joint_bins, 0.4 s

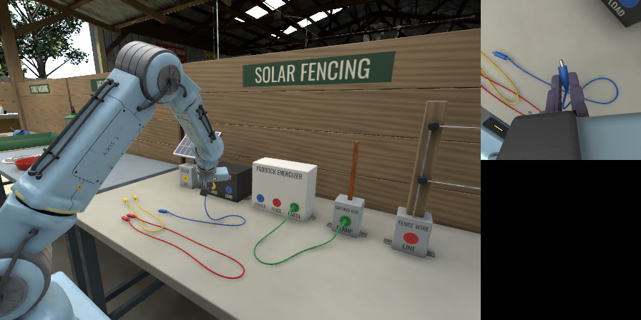R joints 19 35 30 104 -2 31 -61, 610 88 104, 27 35 -90, 79 -61 -1, 11. Torso joints 499. Base. Camera 12 -487 427, 79 55 -25, 57 -82 0

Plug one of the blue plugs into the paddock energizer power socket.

127 124 103 126 138 117 162 1 128 128 128 128
